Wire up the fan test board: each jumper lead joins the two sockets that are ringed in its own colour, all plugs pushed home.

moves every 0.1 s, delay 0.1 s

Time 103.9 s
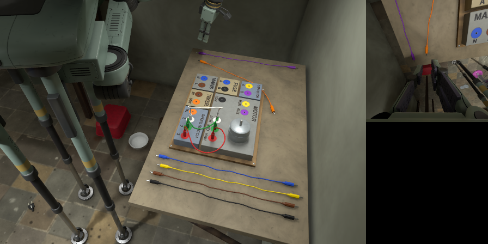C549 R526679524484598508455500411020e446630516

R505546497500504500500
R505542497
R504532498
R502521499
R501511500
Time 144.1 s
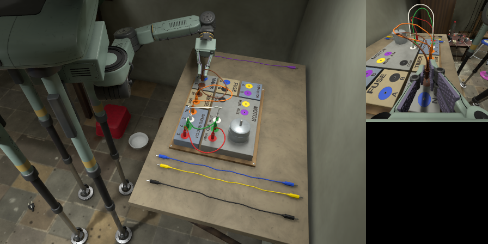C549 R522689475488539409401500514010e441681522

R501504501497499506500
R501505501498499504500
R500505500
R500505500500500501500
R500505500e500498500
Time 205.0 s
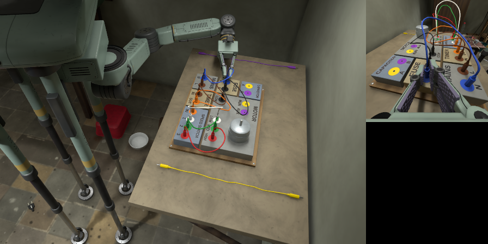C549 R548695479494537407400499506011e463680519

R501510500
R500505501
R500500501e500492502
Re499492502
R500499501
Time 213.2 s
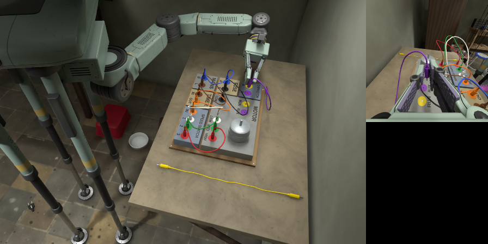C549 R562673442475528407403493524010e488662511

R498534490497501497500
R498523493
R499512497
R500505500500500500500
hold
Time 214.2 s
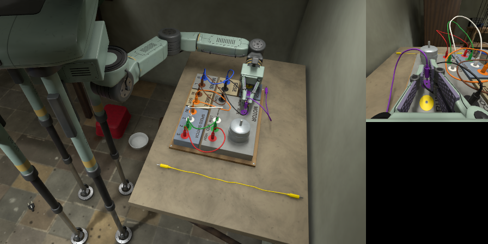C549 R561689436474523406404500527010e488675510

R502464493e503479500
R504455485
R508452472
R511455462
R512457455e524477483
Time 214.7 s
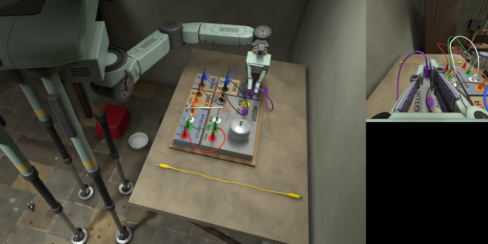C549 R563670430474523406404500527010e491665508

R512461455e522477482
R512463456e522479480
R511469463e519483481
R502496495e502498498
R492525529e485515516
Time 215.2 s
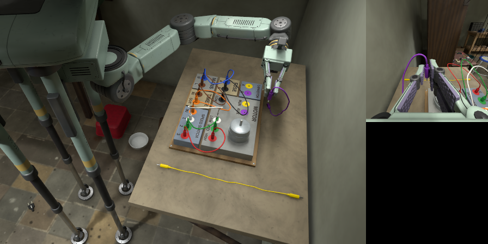C549 R569649407473523407404500528010e503653498

R488540548e475523524
R487543548
R488546541
R490548535
R492548528e489522507
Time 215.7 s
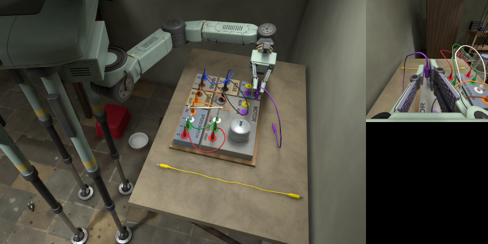C549 R563668426474522406404500526010e492664508

R495543519e491518504
R496534512e495514502
R498523506
R499512503
hold
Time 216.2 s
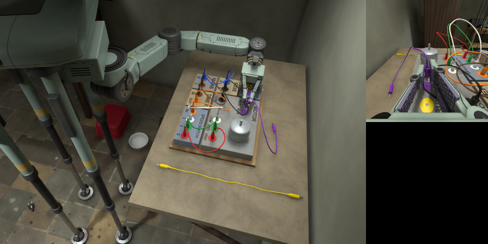C549 R561688436474522406404500527010e488674510

hold
hold
R501504500
R501508500
R501508500
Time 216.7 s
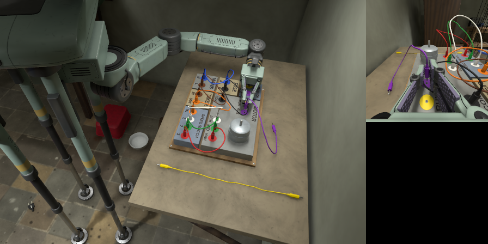C549 R561690437474523406404500527010e488675510

R500506500
R500505500
R500504500
R501505501
R501507501
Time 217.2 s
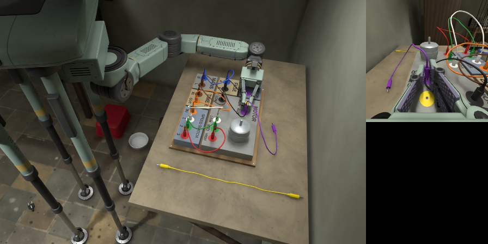C549 R561693437474522406404500527010e488677509

R501509501
R501510501
R501511500
R501512500
hold
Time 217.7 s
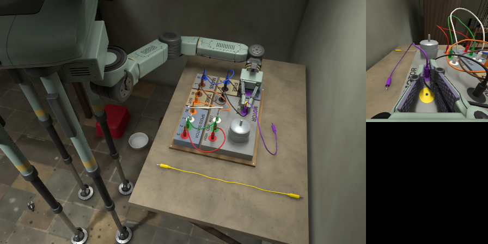C549 R561696437474521406404500527010e488679509

hold
R501505500
R501502500
R501501500
hold
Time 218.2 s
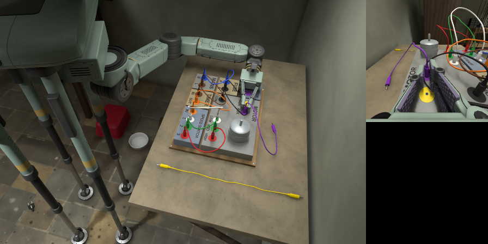C549 R561696437474522406404500527010e488679509

R500501500501500499500
hold
hold
R501500500
R501499500501500500510
R501498500500500500509
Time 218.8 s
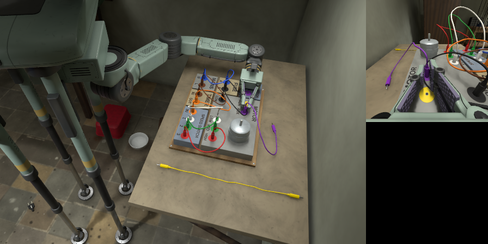C549 R561696437473523406404500527010e488679509

hold
R500498500500500499500
hold
hold
R501500501
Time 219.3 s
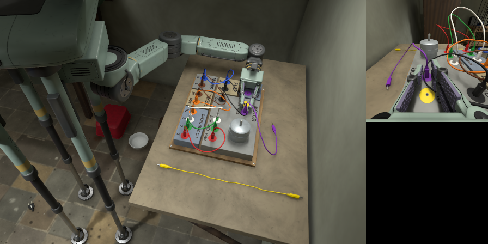C549 R561695437474523406404500527020e488678509

R502493507
R504484512500500499500e502486501
R505470509503501494500
R505458499506504489500
R507454483508506483500
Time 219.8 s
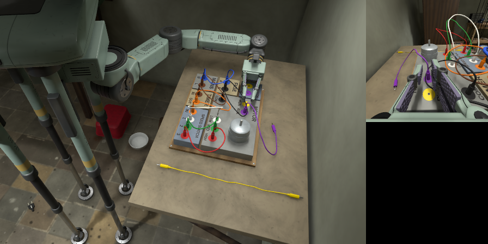C549 R563686440474527407404505529020e489673509

R509458469510507479500
R511468457511509477500e519462484
R513479451511509477500
R515489447511510477500
R515495446512511478500
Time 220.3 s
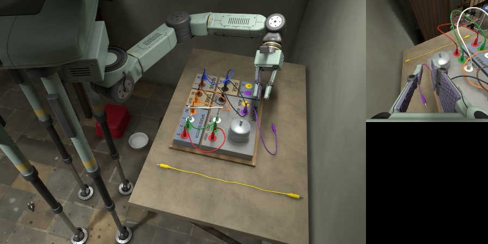C549 R569668420477555420419534547020e499654502

R514498446512512478500
R514498445513513478500e525472463
R515498445513513479500e524470458
R514499446514513480500
R514500445514515481500
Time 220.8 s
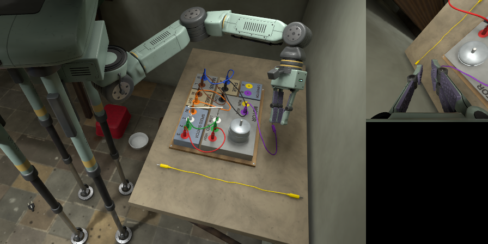C549 R576667391486579440450547573020e513640483

R515501445515515482500
R514506447515515483500
R513513449515516483500e516497442
R512527455515517484500e514506447
R509541465516517486500
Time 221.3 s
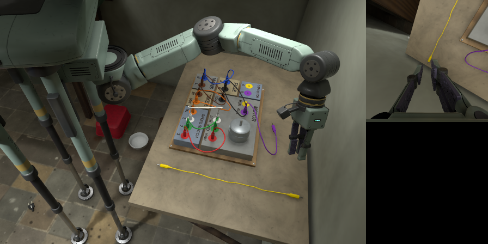C549 R583670362500594467490533594020e524632451

R506548478516518487500
R502551488517519488500
R501549496515515490500
R500542499511511493500
R499533500506506496500
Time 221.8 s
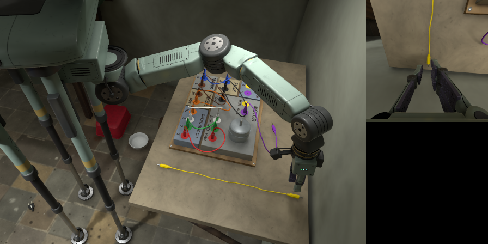C549 R585695353515599492524504597020e528637434

R499524500
R500513501
hold
hold
hold
R501506501
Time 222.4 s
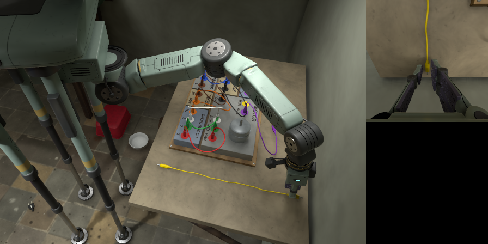C549 R585704353517598495528500596020e529640433

R502511501
R501513501
R500512500
R500508500
R500504500500500500480
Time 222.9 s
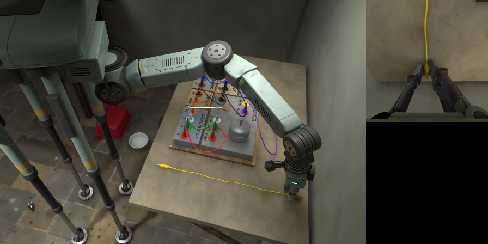C549 R586709353517598495528500596020e529643434

R500502500
hold
hold
hold
hold
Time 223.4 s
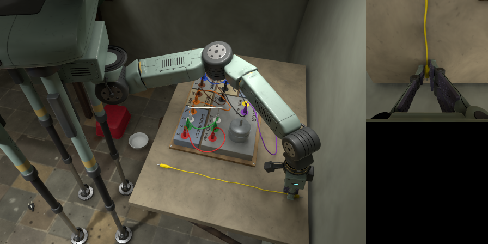C549 R586709353517598495528500596011e530643434

R500499499
R500490499
R499478500498499501500
R494464503493497505500
R488455506488494508500
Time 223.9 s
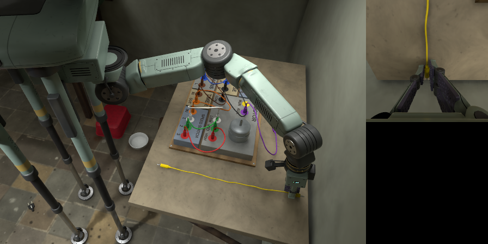C549 R585705353516599494527501596011e529641434

R478451510485492510500
R468452512485492512500
R462454513486493512500
R459455513486492512500e486490542
R458456513486492512500e485491540
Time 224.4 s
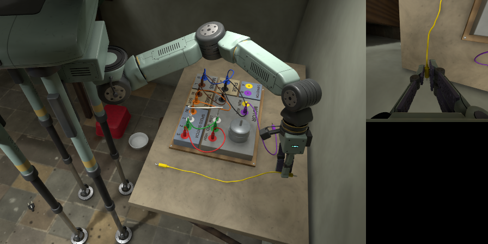C549 R570678359500595468510532594011e523634457

R458456514487492513500e484493537
R457456514488492513500
R457456513490492512500
R457456513490492512500
R456455513491492512500
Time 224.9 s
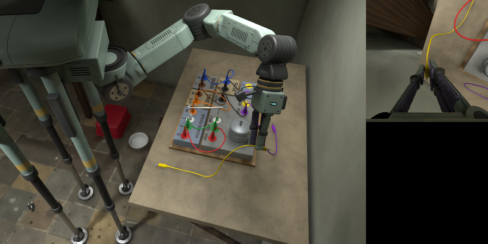C549 R550656365489585449489550586011e515631473

R456456513491492512500
R456455512492492512500e487505521
R457455512493493512500e489506518
R461455511493493512500e486497515
R467449508493493512500e485488509
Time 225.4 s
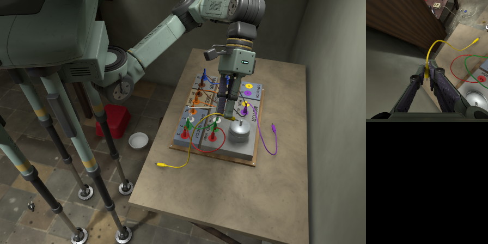C549 R526632372482573435465558574011e506630486

R479446502494494511500e497490496
R507453490495494512500e514494480
R535465480495493512500e527501467
R552480475495493512500e531507461
R558490474496493511500
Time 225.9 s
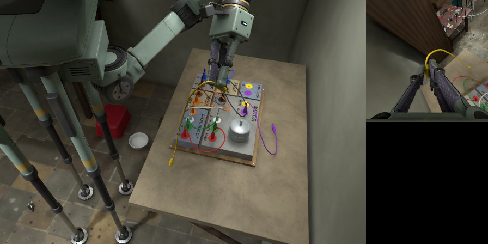C549 R524607370477562425445555563011e508626480

R560495474496493511500
R560497475497493510500
R563501479497493510500
R560507488497493509500
R551519508498493508500
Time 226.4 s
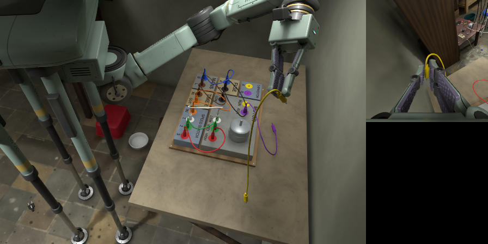C549 R555604358473552419428545553011e520627457

R537530530499494507500
R521535546499494507500
R507537552499495507500
R500537554499496507500e486531553
R498536554499497506500
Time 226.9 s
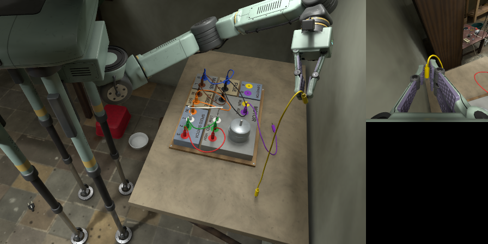C549 R572621377476545414416535542011e520643472

R498535553500497506500
R499536554500497506500
R499536554500497506500
R498536553499497507500e478522531
R498536553499498507500e478519527
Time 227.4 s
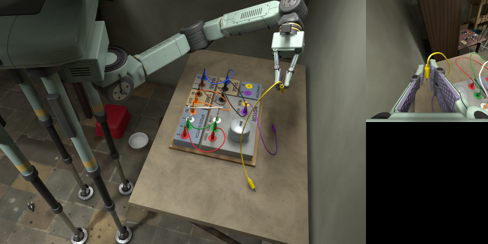C549 R571638403477541412410526536011e512656489

R498536554499498507500e481520522
R499536553499498507500e483523517
R499536552498498508500e484522514
R499538552497498509500e486522511
R499541549497499509500e489520507
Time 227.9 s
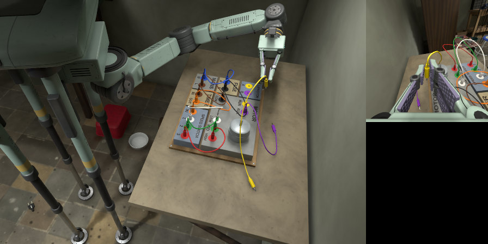C549 R570658432476535409406515530011e501668501

R499548539497499509500
R499554529496499509500
R495551514496499507500
R492543502498499504500
R487524492500500502500
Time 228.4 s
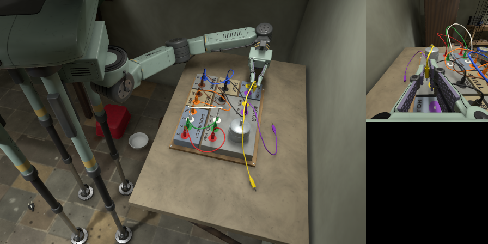C549 R569684451474523406404502527011e496683503

R485508489
R491500492
R497500497
hold
hold
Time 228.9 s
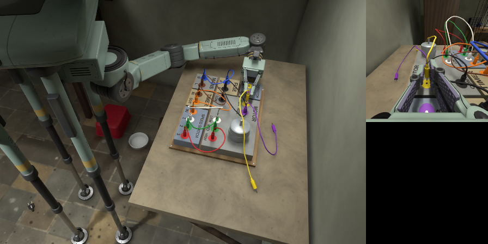C549 R564690447474523406404500527011e490689505

hold
hold
hold
R501502501
R501505501
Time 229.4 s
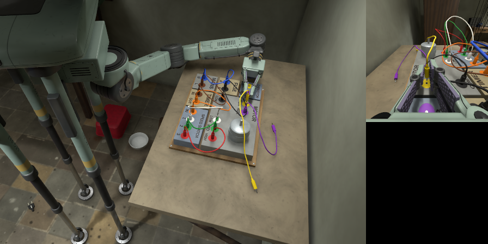C549 R564690447474523406404500527011e490689505

R501506500
R500506500
R500505501
R500505501
R501506501
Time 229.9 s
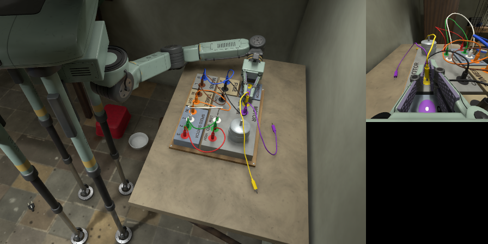C549 R564693448474522406404500527011e491691504

R501508501
R501509501
R501510501
R501511500e498499501
R501513499e498500501
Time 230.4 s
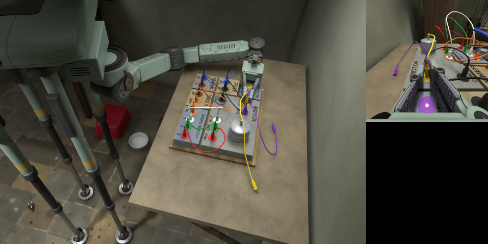C549 R564695448474521406404500527011e491692504

hold
hold
R501505500
R501501500
hold
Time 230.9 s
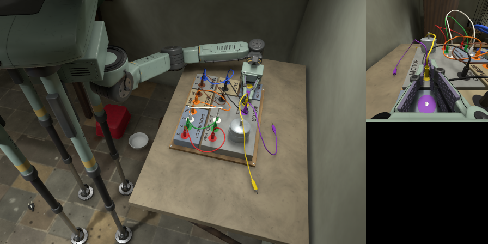C549 R564696448473521406404500527010e490691504

hold
R501500500501499500500
R501499500501499500510
R501498500500500500509
hold
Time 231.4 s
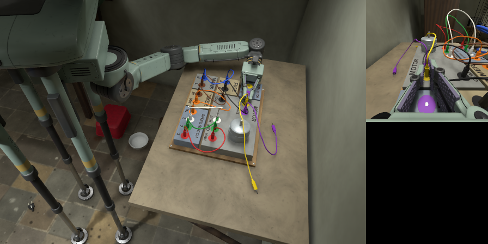C549 R564696448474523406404499527011e490691504

R500500500
R500499501
R502493507
R504485512501500500500
R504471511506500499500
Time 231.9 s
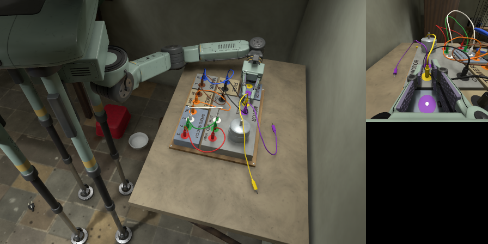C549 R565694449474522406404499527020e491690504

R505459507512499498500
R505450499518499497500
R506448491522499497500
R511450483523498497500e514437492
R516456475523498496500e517437483
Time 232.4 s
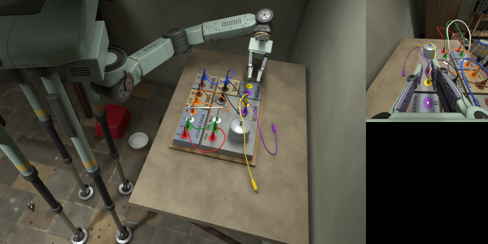C549 R568672451476546415403496525020e495668505

R522468466524498496500
R527481459525497497500
R528497457524497497500
R528510458524497496500
R523526466523497495500
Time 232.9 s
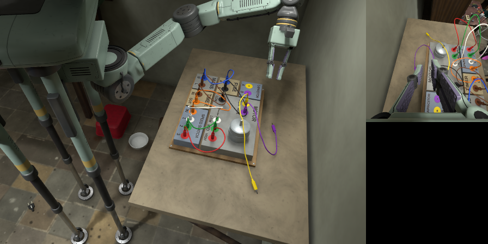C549 R580658432483581444402492519020e508640489

R517538473523497495500
R510547483523496495500
R504552490524497494500
R501552494524497494500
R500549496523497494500
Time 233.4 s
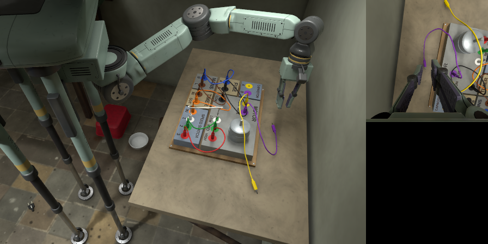C549 R587678419493598483401495510020e515634475

R499544497519497495500
R499537498514497497500
R499529499508498498500
R500522499
R500511501
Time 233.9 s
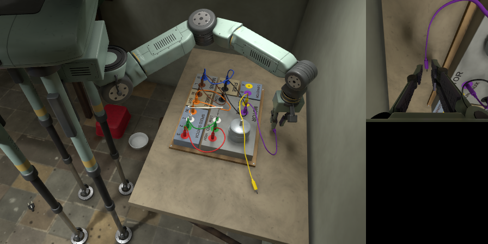C549 R587700418501599514400500504020e519635469

hold
R500500500
hold
R500501500
R501506500501497500500
R502512500502494500500
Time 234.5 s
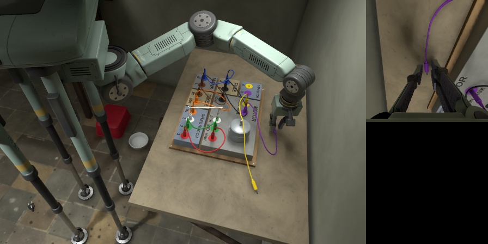C549 R587703418501599514400500504020e520637469

R501514500502495500500
R500513500e502502497
R500509500
R500504499500500500480
hold
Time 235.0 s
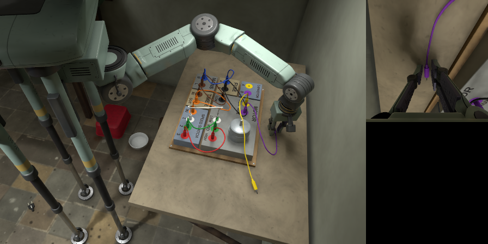C549 R588709418500599517400500498020e521638468

hold
R501502500
hold
hold
R501500500
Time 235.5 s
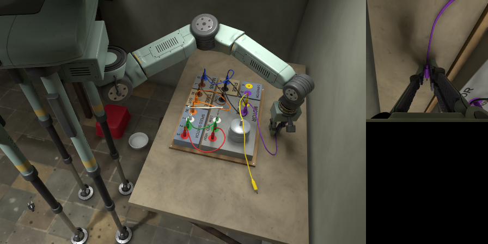C549 R588710418499599517400500498011e521639467

R501492501499500500500
R500481503497501501500
R499471505489502502500
R499467507480503503500
R500462512474504504500
